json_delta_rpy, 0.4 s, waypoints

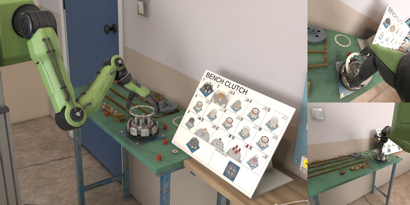R 406 -323 103, 0 2 -100, 67 -74 -1, 96, tips 16 -5 125, 22 114 119, 4 115 121, -15 112 118. Base. Camera -635 -1592 844, 61 69 -40, 75 -66 1

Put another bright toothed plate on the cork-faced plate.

{"arm": {"position": {"x": 1.3, "y": 1.5, "z": 0.0}, "rotation": {"roll": 0.0, "pitch": 0.1, "yaw": 0.0}, "grip": 0.94, "thumb": {"thumb_x": -0.3, "thumb_y": 4.9, "thumb_z": 1.1}, "index": {"index_x": -0.1, "index_y": -1.8, "index_z": 1.5}, "middle": {"middle_x": 0.1, "middle_y": -1.9, "middle_z": 0.5}, "ring": {"ring_x": 0.3, "ring_y": -2.2, "ring_z": 0.7}}, "base": {"forward": 0.0, "left": 0.0, "turn_left": -2.2}}
